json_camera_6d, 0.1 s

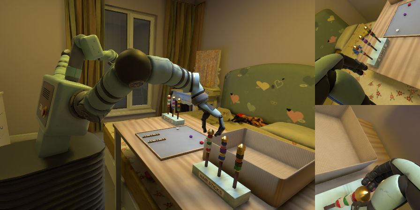R 204 101 640, -6 97 23, 84 17 -51, 31, tips 12 18 104, 18 61 105, 4 61 105. L -244 -179 1257, -5 97 23, -100 -4 -5, 81, tips 13 10 103, 18 -89 104, 3 -90 105. Base. Camera 1209, 5 -97 -23
{"right": {"position": [0.204, 0.101, 0.640], "rotation": [0.539, -0.162, 0.826, 0.840, 0.172, -0.515], "gripper": 0.031, "thumb": [0.012, 0.018, 0.104], "index": [0.018, 0.061, 0.105], "middle": [0.004, 0.061, 0.105]}, "left": {"position": [-0.244, -0.179, 1.257], "rotation": [0.040, 0.233, -0.972, -0.998, -0.037, -0.050], "gripper": 0.081, "thumb": [0.013, 0.010, 0.103], "index": [0.018, -0.089, 0.104], "middle": [0.003, -0.090, 0.105]}, "base": [0.000, 0.000, 0.000]}

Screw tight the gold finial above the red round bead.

{"right": {"position": [0.203, 0.100, 0.640], "rotation": [0.080, -0.223, 0.971, 0.995, 0.068, -0.066], "gripper": 0.031, "thumb": [0.012, 0.017, 0.104], "index": [0.018, 0.061, 0.105], "middle": [0.004, 0.060, 0.105]}, "left": {"position": [-0.245, -0.179, 1.257], "rotation": [0.040, 0.234, -0.971, -0.998, -0.037, -0.050], "gripper": 0.081, "thumb": [0.013, 0.010, 0.103], "index": [0.018, -0.089, 0.104], "middle": [0.003, -0.090, 0.105]}, "base": [0.000, 0.000, 0.000]}
